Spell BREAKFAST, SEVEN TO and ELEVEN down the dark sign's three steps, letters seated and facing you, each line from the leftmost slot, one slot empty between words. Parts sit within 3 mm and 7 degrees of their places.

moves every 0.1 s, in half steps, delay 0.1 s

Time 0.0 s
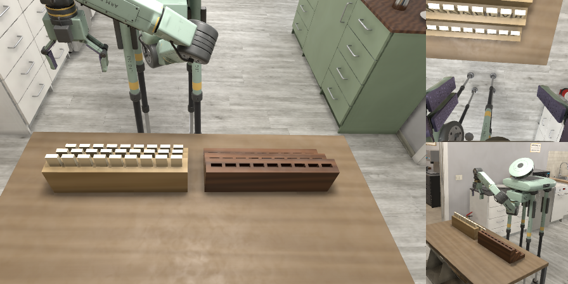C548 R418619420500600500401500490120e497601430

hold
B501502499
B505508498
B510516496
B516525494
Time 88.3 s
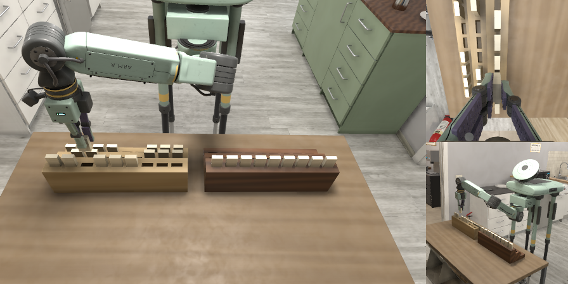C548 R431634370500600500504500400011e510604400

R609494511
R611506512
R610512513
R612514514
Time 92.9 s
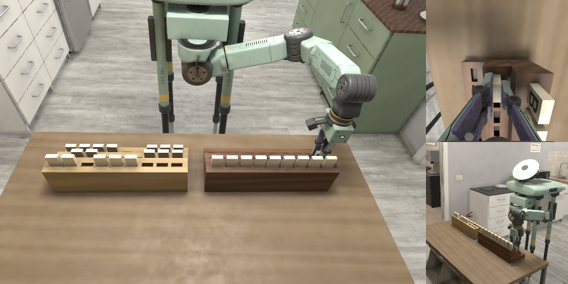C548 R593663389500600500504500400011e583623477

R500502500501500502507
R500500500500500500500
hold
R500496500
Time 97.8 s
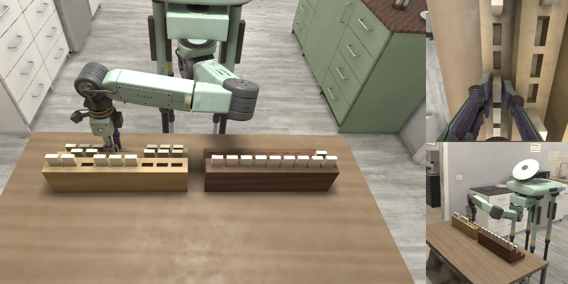C548 R435672395500600500504500400018e525621397

R500500500500500500482
hold
hold
hold
hold
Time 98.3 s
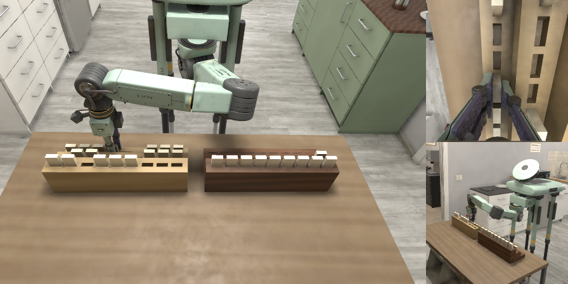C548 R435672395500600500504500400012e525621397

hold
R500498500
R500482500
R500464500
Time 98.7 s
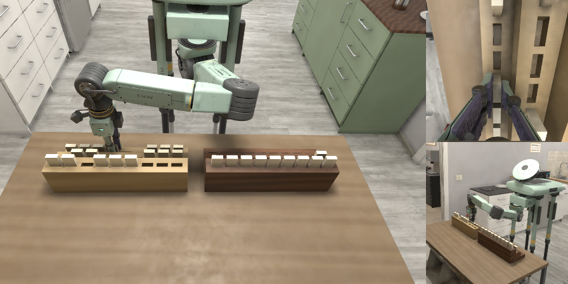C548 R435672395500600500504500400011e525621397

R500450500
R504444500
R525442500
R553444496
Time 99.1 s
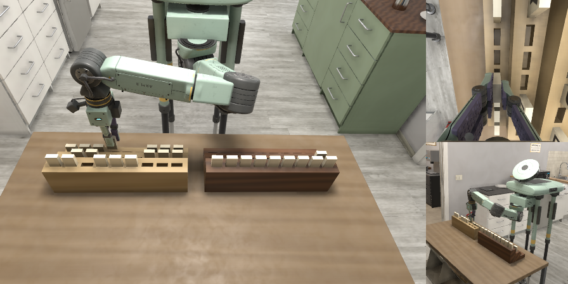C548 R436661395500600500504500400011e525616398

R582460496
R600480496
R611490494
R611496494
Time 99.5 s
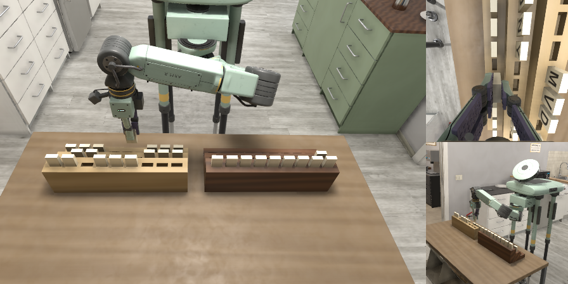C548 R455654394499600500504500400011e539616405

R612498496e589504572
R612498496e583496580
R613494495e578488592
R613496495e570496591
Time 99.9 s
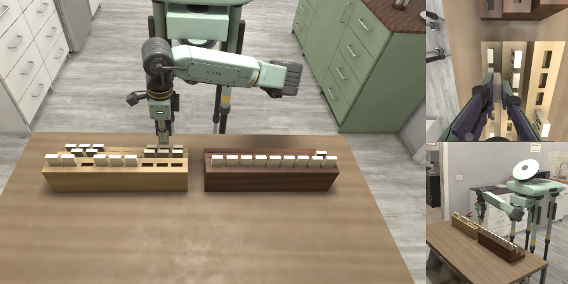C548 R478653393499600500504500400011e558618419

R612496496e562492596
R612496496e553498592
R609496495e542492593
R613496493e535502586
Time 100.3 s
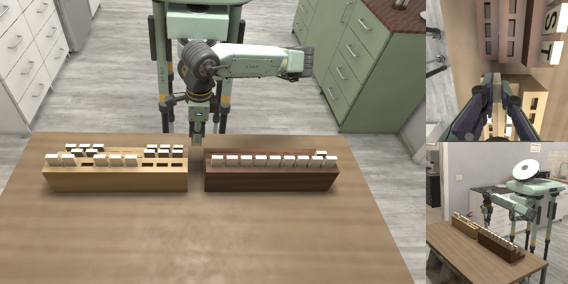C548 R502652392499600500504500400011e572617440

R612496496e527498583
R612496496e523498579
R611496494e517500568
R613496493e509490566
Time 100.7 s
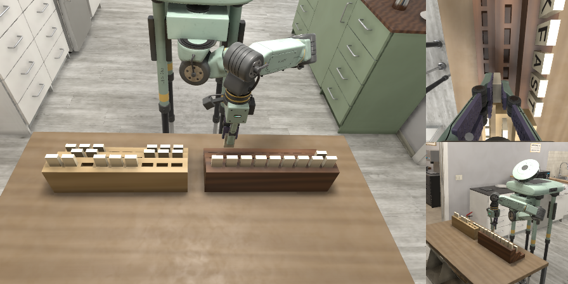C548 R526651391499600500504500400011e578617458

R611496494e506492556
R612494496e507506542
R611496494e504502537
R611498494e498486533
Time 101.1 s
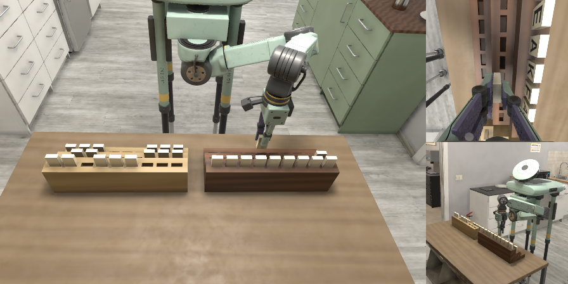C548 R550650390499600500504500400011e580618470

R611498494e499492523
R609500495e502506512
R604514494
R587528493
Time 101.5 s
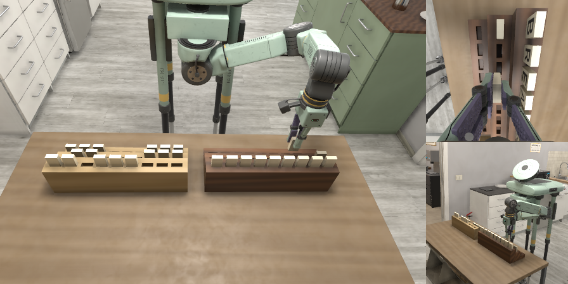C548 R574650390499600500504500400011e581617475

R554536495
R519536497
R501522497
hold
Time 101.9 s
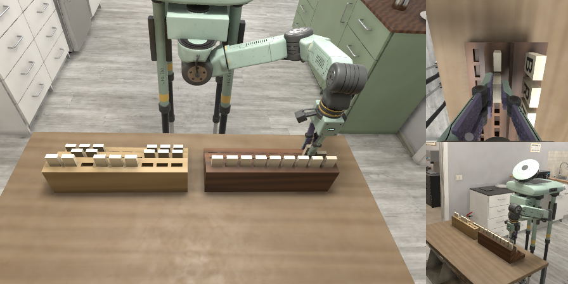C548 R583657389500600500504500400011e582622475

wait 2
R500502500
R500506500e498494505
R500512500e497488506
R498512501e497490506
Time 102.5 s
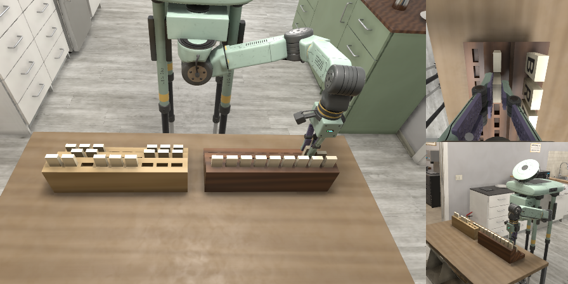C548 R583658389500600500504500400011e582622476

R498512501e498494505
R500510500e498494505
R500510500e498496505
R500512500
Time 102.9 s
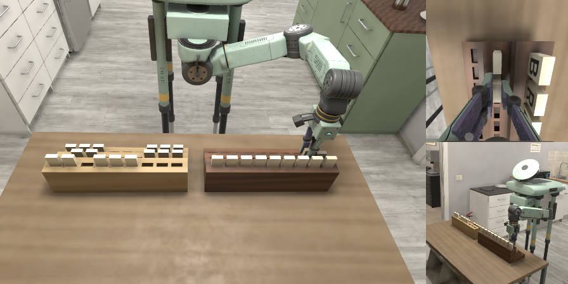C548 R583660389500600500504500400011e582620477

R500512500
R500512500
R500508500
hold
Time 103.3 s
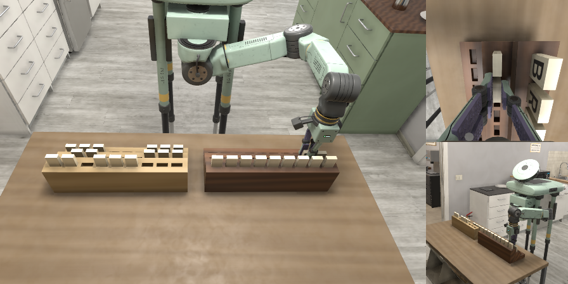C548 R583663389500600500504500400011e582621477

hold
R500502500500500500510
R500502500500500500507
R500500500
